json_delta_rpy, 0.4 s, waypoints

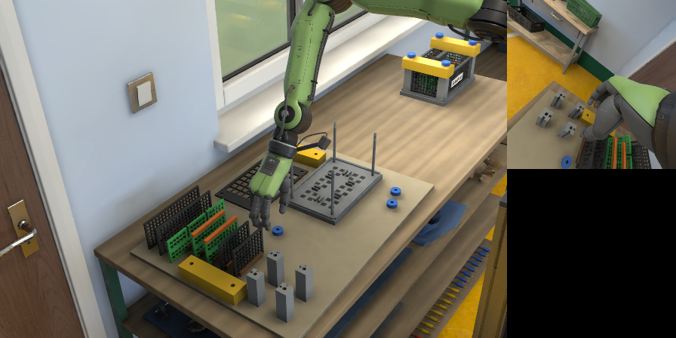R 395 -475 212, 0 0 -100, 100 1 0, 51, tips 15 14 124, 24 78 125, 6 80 125, -10 40 66. Base. Camera 1214 188 1037, -63 -55 -55, -63 78 -6

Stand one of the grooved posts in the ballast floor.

{"arm": {"position": {"x": -0.6, "y": -0.2, "z": -2.3}, "rotation": {"roll": 0.1, "pitch": -0.1, "yaw": 0.0}, "grip": 0.40, "thumb": {"thumb_x": 0.1, "thumb_y": 9.9, "thumb_z": -1.0}, "index": {"index_x": -1.0, "index_y": -5.7, "index_z": -1.0}, "middle": {"middle_x": 0.0, "middle_y": -7.3, "middle_z": -1.0}, "ring": {"ring_x": 0.0, "ring_y": 0.0, "ring_z": -2.0}}}
